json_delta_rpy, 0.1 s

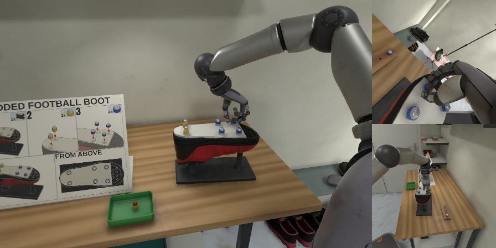R 465 -261 183, 0 0 -100, -62 -79 0, 22, tips 13 22 104, 20 57 105, 6 56 105, -8 34 55. Base. Camera 101 304 510, 64 -61 -47, -70 -72 0

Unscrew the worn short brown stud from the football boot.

{"arm": {"position": {"x": 0.2, "y": 0.3, "z": 0.1}, "grip": 0.16, "thumb": {"thumb_x": -0.1, "thumb_y": 2.6, "thumb_z": 0.0}, "index": {"index_x": 0.0, "index_y": -2.5, "index_z": 0.0}, "middle": {"middle_x": 0.0, "middle_y": -2.5, "middle_z": 0.0}}}
